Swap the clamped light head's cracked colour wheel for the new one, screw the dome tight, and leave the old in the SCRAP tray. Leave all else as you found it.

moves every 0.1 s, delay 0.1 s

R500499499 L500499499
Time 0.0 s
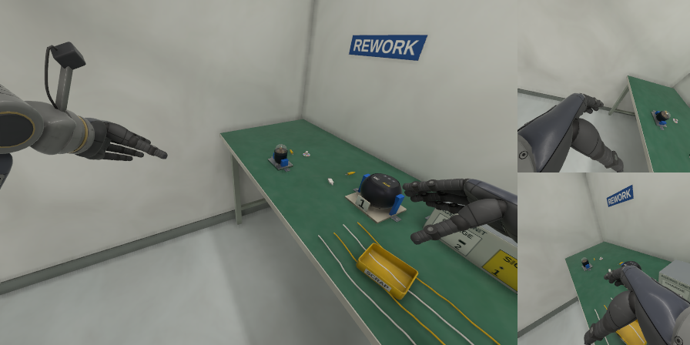C534 R562564312430560538541491591096t515488623i521606624m504606625r487607622l472604602e614602235 L436553348563563545567485428096t515512623i521394624m504394625r487393622l472396602e376574276

R500497499 L500497499
R500491499e500492500 L500491499e500492500
R500484499e499485500 L500483499e500484500
R500477499e500478501 L500477498e500478501
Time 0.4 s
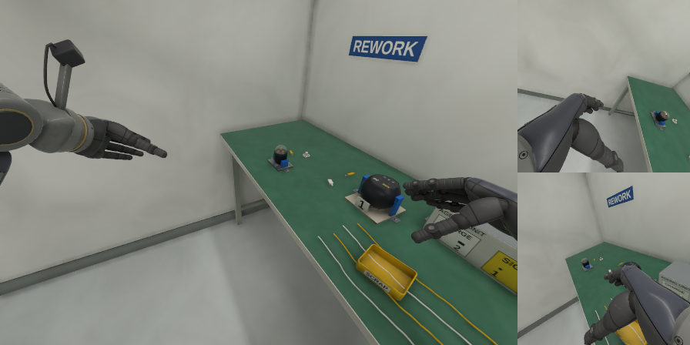C534 R562564312430560538541491591096t515488623i521606624m504606625r487607622l472604602e614603235 L436553348563563545567485428096t515512623i521394624m504394625r487393622l472396602e376574276

R500473499e502474502 L500473498e501475502
R500474499e502475502 L500474499e500476501
R500478499e501478501 L500478499e500479501
R500481499e500482500 L500481499e500481500
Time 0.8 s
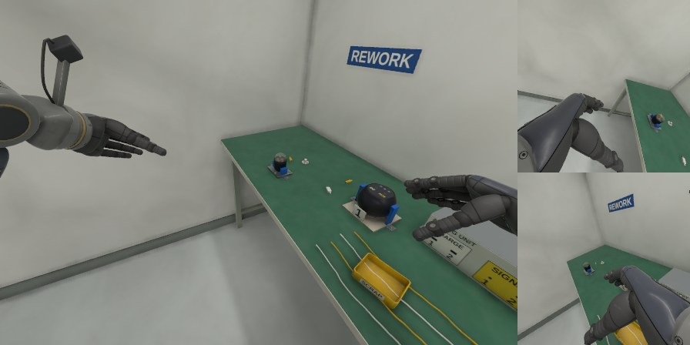C534 R562562312430561538541491591096t515488623i521606624m504606625r487607622l472604602e615602236 L436551348563563545567485428096t515512623i521394624m504394625r487393622l472396602e376573276

R500481498e499482500 L500481499e500482500
R500481498e499482500 L500481499e500481500
R500482499e499483499 L500482499e500482500
R500487499e497488497 L500487499e500486498
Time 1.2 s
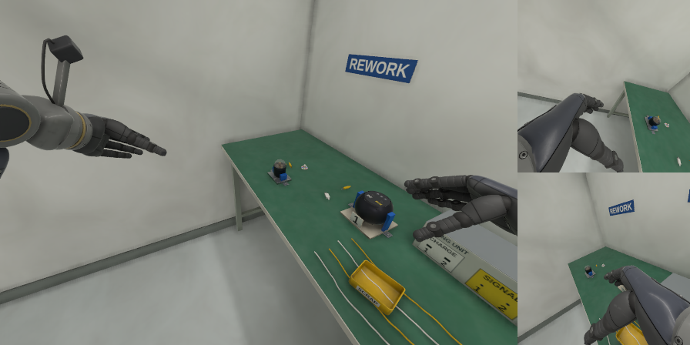C534 R562562312430561538541491591096t515488623i521606624m504606625r487607622l472604602e615602236 L436551348563563545567485428096t515512623i521394624m504394625r487393622l472396602e376573276

hold
hold
hold
hold
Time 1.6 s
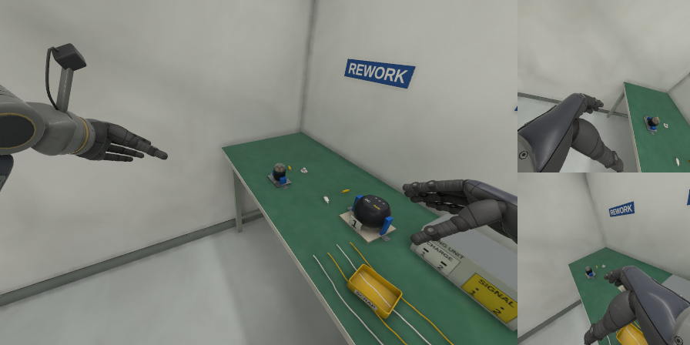C534 R562564312430560538541491591096t515488623i521606624m504606625r487607622l472604602e614603235 L436553348563563545567485428096t515512623i521394624m504394625r487393622l472396602e376574276

hold
hold
B502503497
B504509492
B507516486
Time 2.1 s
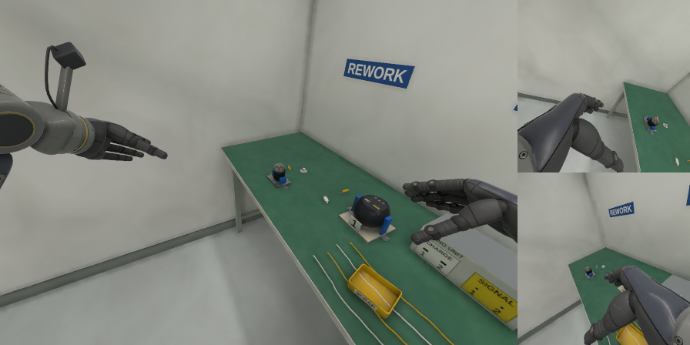C533 R562564312430560538541491591096t515488623i521606624m504606625r487607622l472604602e614602236 L435553348563563545567485428096t515512623i521394624m504394625r487393622l472396602e376574275

B510521481
B513526475
B515532470
B518537466
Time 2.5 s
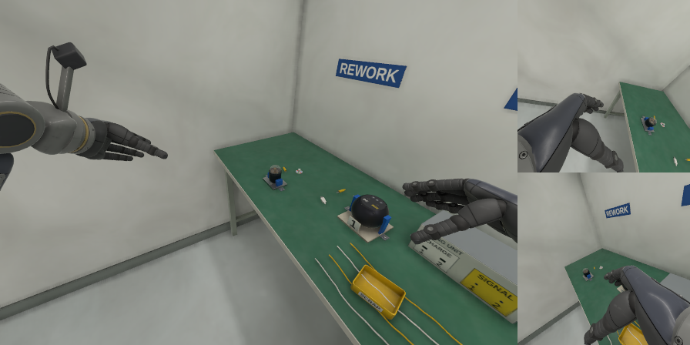C534 R562564312430560538541491591096t515488623i521606624m504606625r487607622l472604602e615602236 L436553348563563545567485428096t515512623i521394624m504394625r487393622l472396602e377574274

R498499499 B521541462
B523545458
B525550454
B527553450
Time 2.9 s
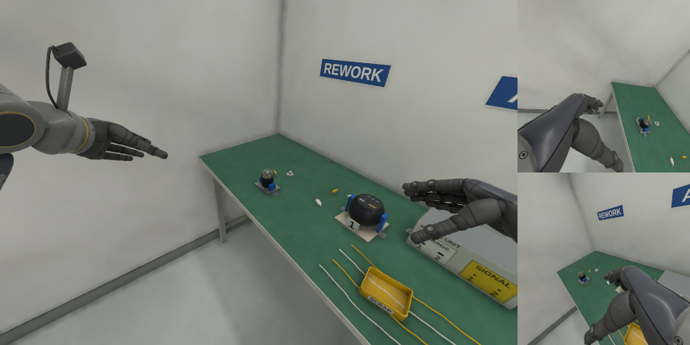C534 R562564312430560538541491591096t515488623i521606624m504606625r487607622l472604602e616602236 L436553348563563545567485428096t515512623i521394624m504394625r487393622l472396602e377574272

B529556447
B531558445
B532561443
B532562441
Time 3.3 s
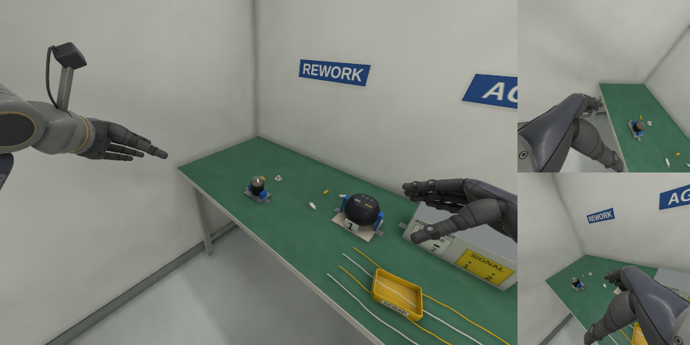C533 R562564312430560538541491591096t515488623i521606624m504606625r487607622l472604602e617602236 L436553348563563545567485428096t515512623i521394624m504394625r487393622l472396602e378574272

B533563440
B534564440
B534564440
B533563441
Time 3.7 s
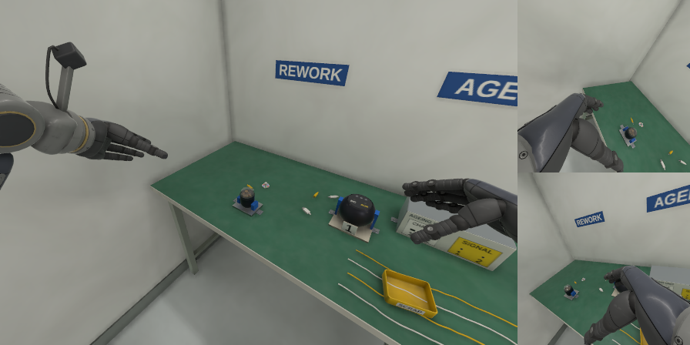C534 R562564312430560538541491591096t515488623i521606624m504606625r487607622l472604602e617602236 L436553348563563545567485428096t515512623i521394624m504394625r487393622l472396602e378574271

B532562441
B531561443
B531558445
B529556447
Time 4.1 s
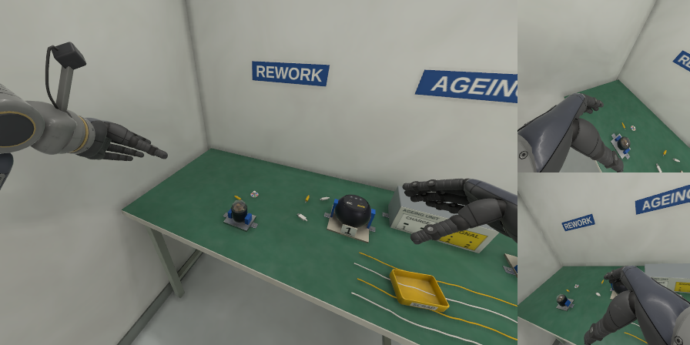C534 R562564312430561538541491591096t515488623i521606624m504606625r487607622l472604602e617602236 L436553348563563545567485428096t515512623i521394624m504394625r487393622l472396602e378574272

B527553450
B525550453
B523546457
B521541461
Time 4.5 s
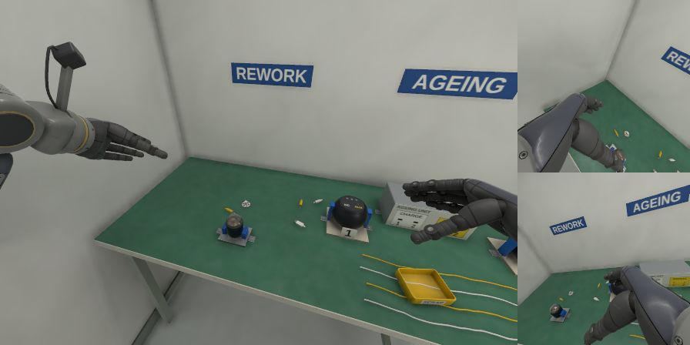C534 R562564312430561538541491591096t515488623i521606624m504606625r487607622l472604602e616602236 L436553348563563545567485428096t515512623i521394624m504394625r487393622l472396602e378574272

B518536466
B516532471
B513527475
B510521480
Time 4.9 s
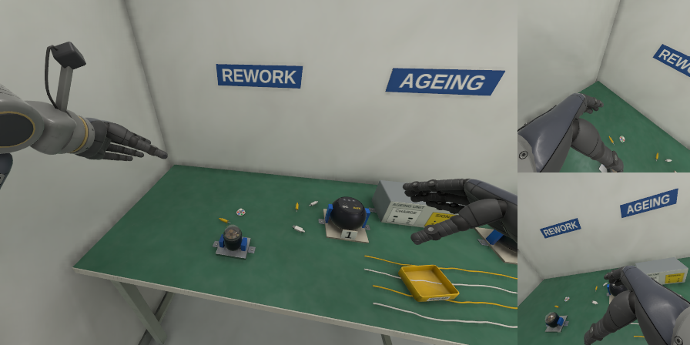C534 R562564312430561538541491591096t515488623i521606624m504606625r487607622l472604602e615602235 L436553348563563545567485428096t515512623i521394624m504394625r487393622l472396602e377573273

B507515486
B504509492
B502504496
hold
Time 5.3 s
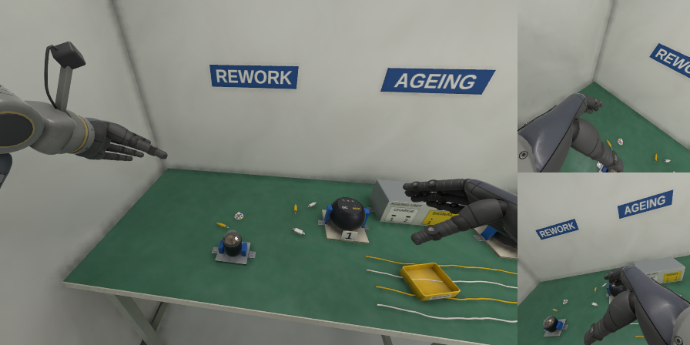C534 R562564311430561538541491591096t515488623i521606624m504606625r487607622l472604602e614602235 L436553348563563545567485428096t515512623i521394624m504394625r487393622l472396602e377573275

hold
hold
hold
hold
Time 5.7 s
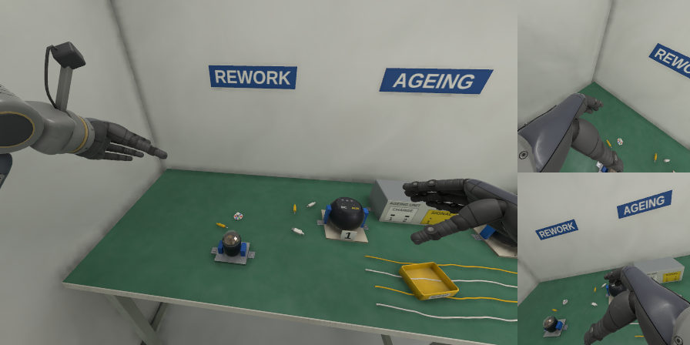C534 R562564312430560538541491591096t515488623i521606624m504606625r487607622l472604602e614602235 L436553348563563545567485428096t515512623i521394624m504394625r487393622l472396602e376574276

Lr500502500
Li501500500m501500500r500520501l501508504
Li502500500r501551487l503537506
Li502500500m502500500r502562457l507561486
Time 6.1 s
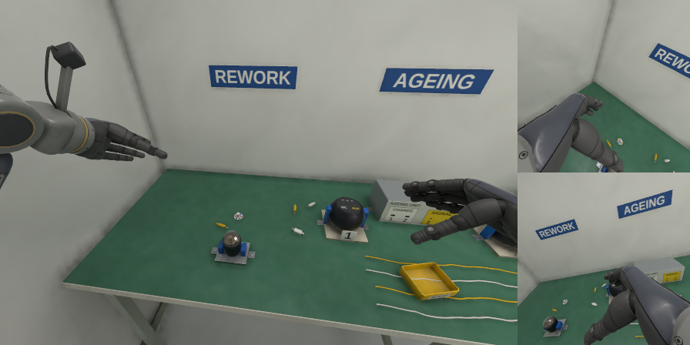C534 R562564312430561538541491591096t515488623i521606624m504606625r487607622l472604602e614602235 L436553348563563545567485428096t515512623i522395624m505394625r487407623l472401605e376574276

Lr502541448l506553460
Lr502514463l504526456
Lr501501487l500503474
Ll500500492
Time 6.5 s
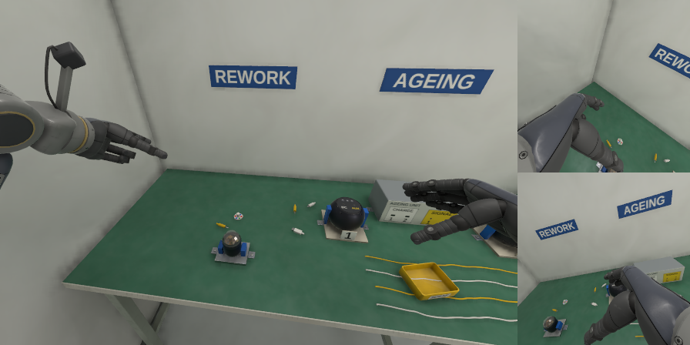C534 R562564312430561538541491591096t515488623i521606624m504606625r487607622l472604602e614602235 L436553348563563545567485428096t515512623i523394624m506394625r490460570l479462567e376574276

Lr500500496l501500495
Ri499500500m500493500r500499500 Ll500500496
Ri497500500m500467494r500480501l501492504 Lr500500498l500499497
Ri495500500m501445473r501448487l503463506 Lr500500499
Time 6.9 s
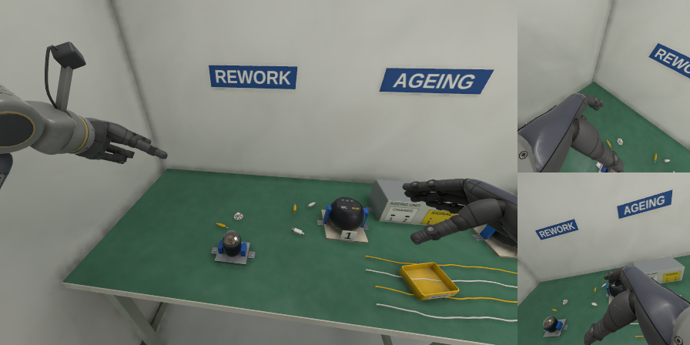C534 R562564312430561538541491591096t515488623i521606624m504601625r487605622l472604602e614602235 L436553348563563545567485428096t515512623i523394624m506394625r490460566l479461560e376574276

Ri495500500m502450457r502438457l507439486
Rm502473461r502459447l506447460
Rl504474456
Rm501497492r501499488l500497474
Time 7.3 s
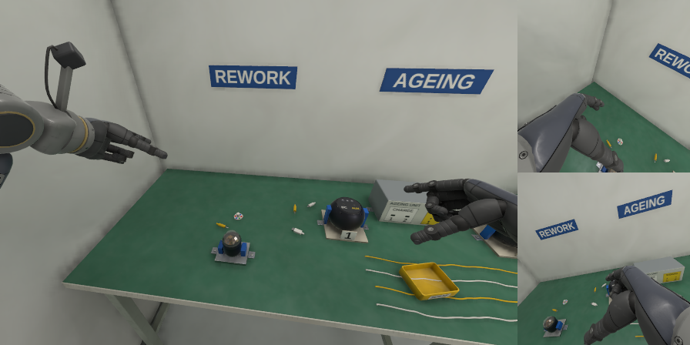C534 R562564312430561538541491591072t515488623i515605624m506544581r489540575l479539579e614602235 L436553348563563545567485428096t515512623i523394624m506394625r490460566l479461559e376574276

Rm500500495r500500498l500500492
Rm500500496r500500498l501500498
Rl501500498
Rr500500498
Rr500500498l500500498
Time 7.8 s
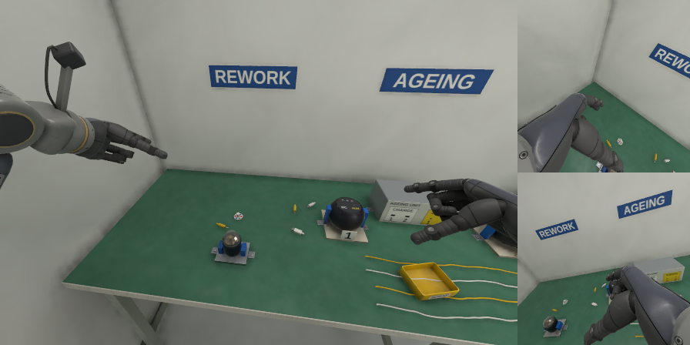C534 R562564312430561538541491591072t515488623i515605624m506543574r490540567l479539561e614602235 L436553348563563545567485428096t515512623i523394624m506394625r490460566l479461559e376574276

Rl500500498
hold
R499503500500501499500t500505502i500489502 L501502499500501501500t500495501i500509501m500506500
R494512503498504498500t500512502i500483502 L506509499498504504500t500488501i500514501m500512500
R489522507496506496500t500511501i500485501 L512518500496507507500t500491501i501507500m500512500
R485531511495509494500t500512500i500489500 L517526502495509509500t500494500i501504500m500505500
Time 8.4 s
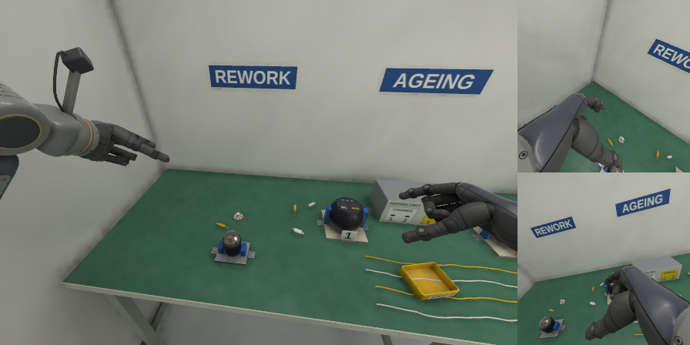C534 R560568313433563539544492589057t515496625i515592626m506543574r490540566l479539560e614603236 L437556348562567541565486425085t515504624i523406625m506403625r490460566l479461559e376574276

R482538513494511493500t500510500i500489500 L519530503494510511500
R481540514493512493500t500511500i500489500e499498518 L520531502494511512500t500489501i499507501m500504500r500499499l500500499e505499510
R482540514493512494500t500511500i500489500e498496523 L520532501494511512500t500497500i500501500m500501500r500499500l501500500e505498510
R482539514493512494500t500510500i500488500e495496530 L521532501495511513500t500488501i500505501m500506500r500500499l500500499e507499512
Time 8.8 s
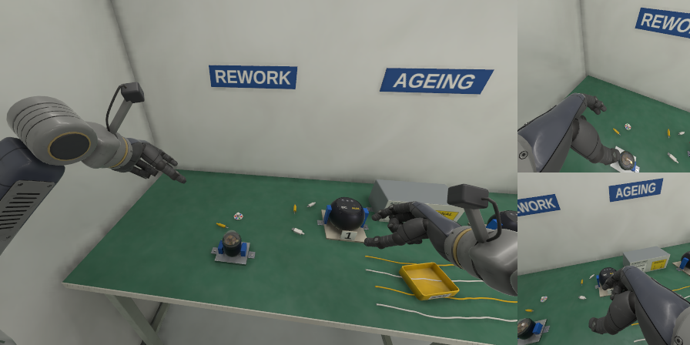C534 R553585319446573542557495582036t515509625i515578626m506543574r490540566l479539560e612603241 L446570349555579526554489417072t515496625i524410626m506407625r490460565l479461559e378575280

R482539514493511494500t500509500i500494500e490497534 L521531502496511513500t500503500i500498500m500501500r500500501l500500501e508499514
R482539515492511494500t500509500i500494500e487498536 L521532502496511513500e509498516
R484536513493511495500i500498500e485499535 L521533501496511513500t500506499i500497499m500498500e511498516
R487528510494509496500t500508498i501488497m500500499r500501499l500500499e486500528 L522533501497511513500e512498517
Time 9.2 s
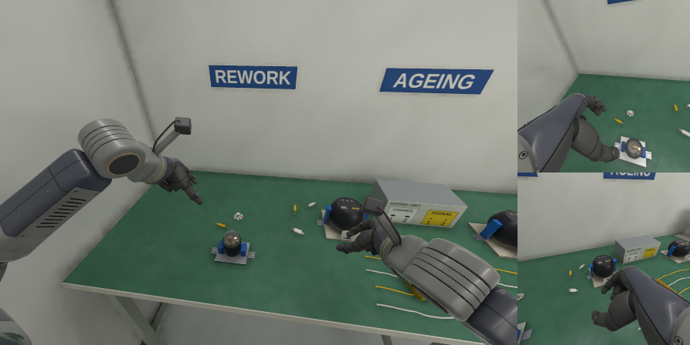C534 R545603326459582541570499572020t515521625i515569626m506543574r490540566l479539560e609602255 L454585349541590511541492409073t515497625i524409626m506409625r490460566l479461560e382574286

R491519507496506497500t500504500i500499500m500501500r500501500e489501519 L522532500498511513500
R496509503t500508498i501492498m500500499r500500499e494500509 L522532500498511514500
Rt500498501i499505501m500500501r500500501 L523533500498510514500
Rt499499500 L523533501499510514500
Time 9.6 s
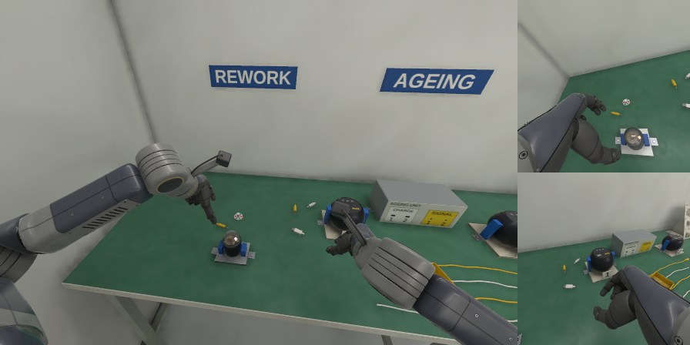C534 R542610329465585540575500566009t515528624i516562624m506544573r490540565l478539559e604602263 L463600350523597502527496404075t515498624i524408625m506408625r490460566l479461560e388573294

Rt500498501i499505501l500500501 L522533500500510514500
L520530500501509513500e521498519
L517524500501514510500e512497511
L509513500501529505500e491503492
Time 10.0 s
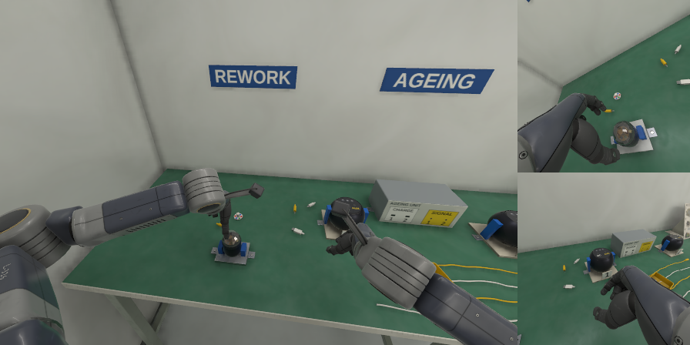C534 R542610329465585540575500566014t515526624i515567625m506543575r490540566l478539560e604602263 L472614350503600500512500401075t515498624i524408625m506408625r490460566l479461560e397573303

R499500498 L502503499500543501500e476509477
L498499498500548499500e474502474
L498498499500547499500e478482479
L499498500501544499500e486484486
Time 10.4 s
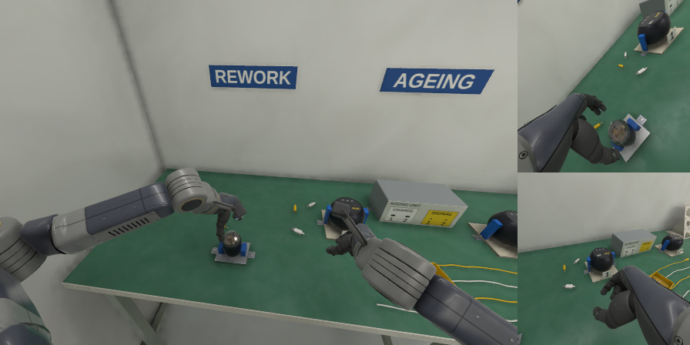C534 R542610328465585540575500566014t515526625i515567625m506543575r490540567l478539560e604602263 L473617350499600499451499413075t515498624i524408625m506408625r490460566l479461560e390573296

L500497500501541498500
L500498499500541499500
L499498500500544499500
L500499500500546499500e519515518
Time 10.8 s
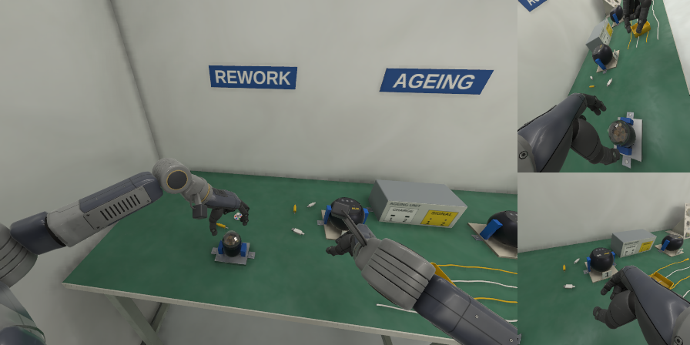C534 R542610328465585540575500566014t515526625i515567625m506543575r490540567l478539560e604603263 L473617350499600500409499458075t515498624i524408625m506408625r490460566l479461560e388573294

L501500499500548500500
L501499498501550500500
L500499498501551500500e537496529
L500499499500550500500
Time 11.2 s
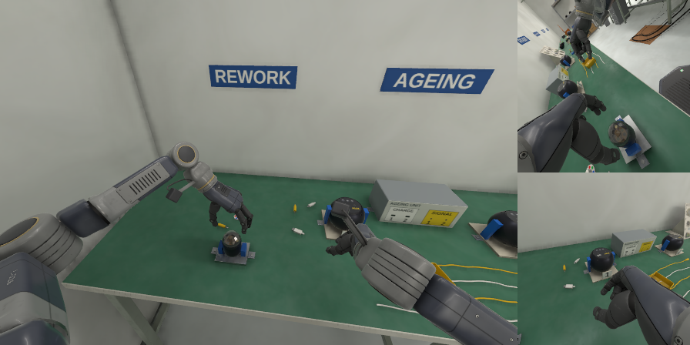C534 R542610328465585540575500566014t515526625i515567625m506543575r490540567l478539560e604602263 L473617350500600500405500530075t515498624i524408625m506408625r490460566l479461560e398578303

L500499499500550500500e545487527
L500499499500541500500
L500499499501521501500
hold
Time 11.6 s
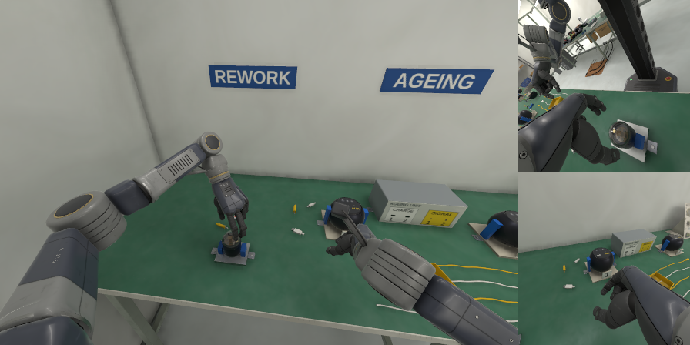C534 R542610328465585540575500566014t515526625i515567625m506543575r490540567l478539560e604603263 L473617350501600499442501581075t515498624i524408625m506408625r490460566l479461560e415574313

hold
hold
L500499500500500500500
hold
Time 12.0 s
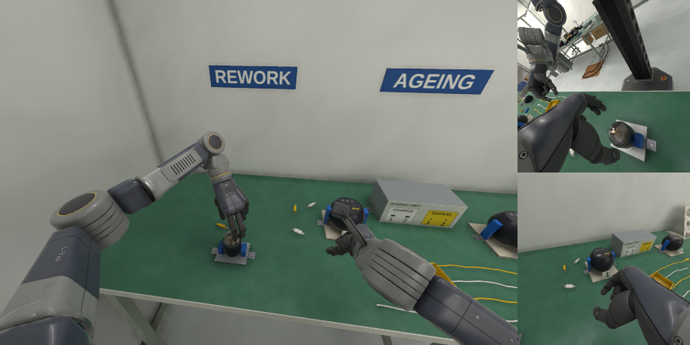C534 R542610328465585540575500566014t515526625i515567625m506543575r490540567l478539560e604603263 L473617350500600500443500582075t515498624i524408625m506408625r490460566l479461560e416574314

L500499499
R500499499
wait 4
R500499499 L500500498
hold
L499499498
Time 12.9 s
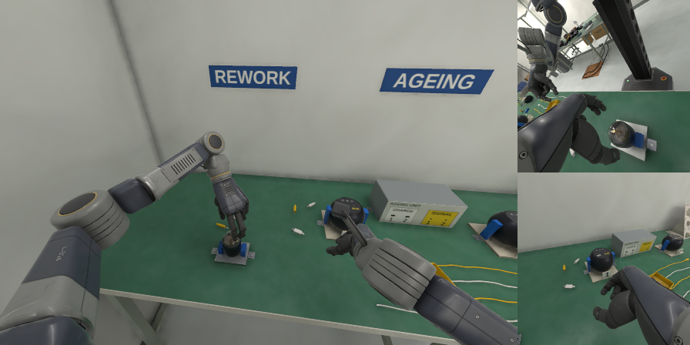C534 R542610328465585540575500566014t515526625i515567625m506543575r490540567l478539560e604603263 L473617350500600500443500582075t515498624i524408625m506408625r490460566l479461560e416574314

hold
hold
L500512499
L501524499
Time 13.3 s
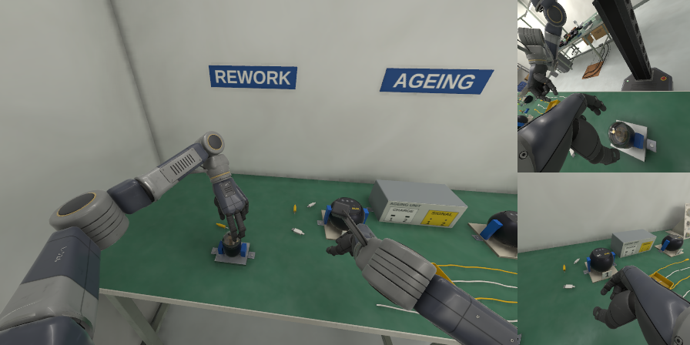C534 R542610328465585540575500566014t515526625i515567625m506543575r490540567l478539560e604603263 L473617350500600500443500582075t515498624i524408625m506408625r490460566l479461560e416574314

L501530499e502512499
L500529499
L500523499
L500514498
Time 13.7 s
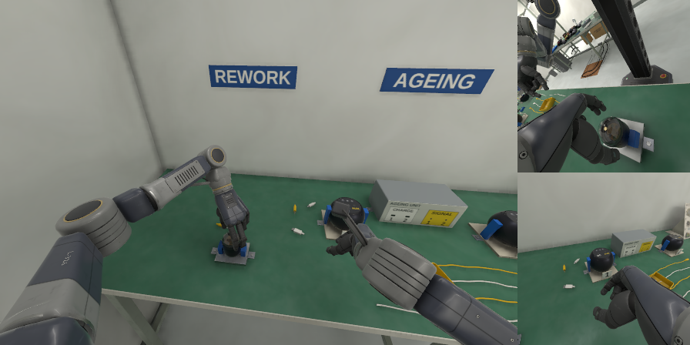C534 R542610328465585540575500566014t515526625i515567625m506543575r490540567l478539560e604602263 L473628350500600500443500582075t515498624i524408625m506408625r490460566l479461560e416579313

L500506498
hold
hold
hold
Lt500494500i500505500m500505500
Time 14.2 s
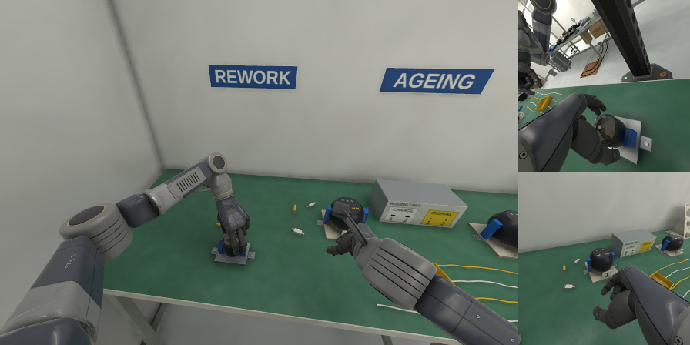C534 R542610328465585540575500566014t515526625i515567625m506543575r490540567l478539560e604602263 L473632350500600500443500582075t515498624i524408625m506408625r490460566l479461560e417581313

hold
Lt500494500i500505500m500505500
Lt500495500i500505500m500505500
Lt500495500i500505500m500505500
Lt500501500i500505500m500505500
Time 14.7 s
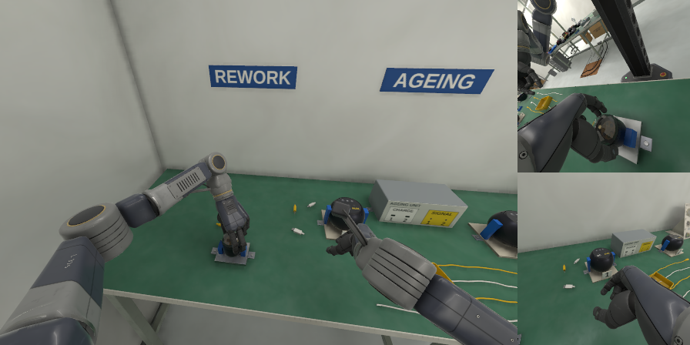C534 R542610328465585540575500566014t515526625i515567625m506543575r490540567l478539560e604602263 L473632350500600500443500582062t515492624i524414625m506414625r490460566l479461560e417581313

Lt500501500i500505500m500505500
Li500505500m500505500
Li500505500m500505500
Lt500498500i500501500m500501500
Lt500485499i499505499m500506498r500500498l500500498
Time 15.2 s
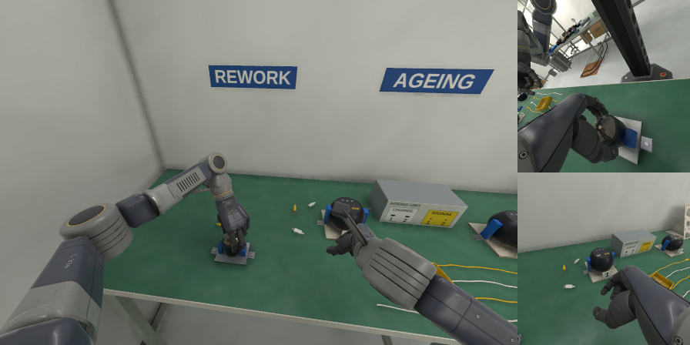C534 R542610328465585540575500566014t515526625i515567625m506543575r490540567l478539560e604602263 L473632350500600500443500582056t515492624i524421625m506421626r490460566l479461560e417581313

L499500500t501472496i499512498m500512496r500500497
Lt502464493i499517497m500517495l501500497
Lr500500497
L500499499500488500500t503464492i498519496m500519495r500500497l501499497
L499499499500467500500r500500497e471508485
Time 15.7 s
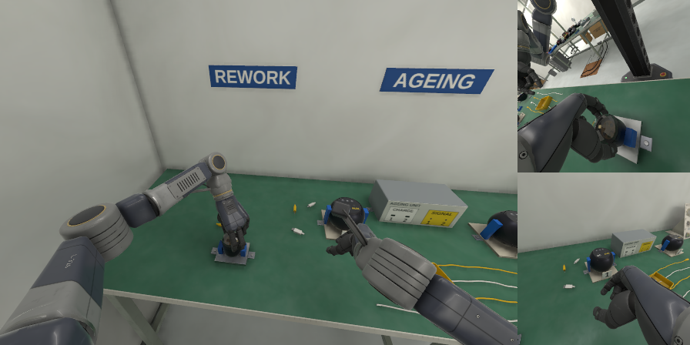C534 R542610328465585540575500566014t515526625i515567625m506543575r490540567l478539560e604602263 L473632350500600500443500582052t515489624i524422625m506422625r490460563l479461557e417581313

L499499499500453500500t505464492r500500497l500500498
L500499500500448500500t509464492i497518497r500500497l500500498e459512471
L500499501501447500500
L499499501501447500500t509464492r500499498l500499498e465504469
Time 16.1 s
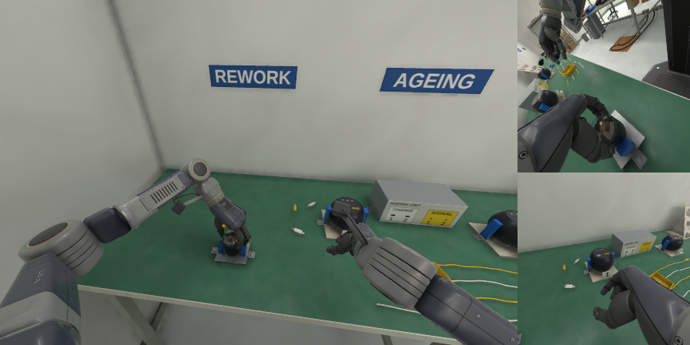C534 R542610328465585540575500566014t515526625i515567625m506543575r490540567l478539560e604602263 L473632350499600499407500536052t512489624i525423625m507421625r491460559l479460554e402585304

L498500499500449500500
L498500499500454500500e478489481
L498500498500458500500t504465492i498520496m499520494r499499499l500499499
L498500498500460500500e493496493
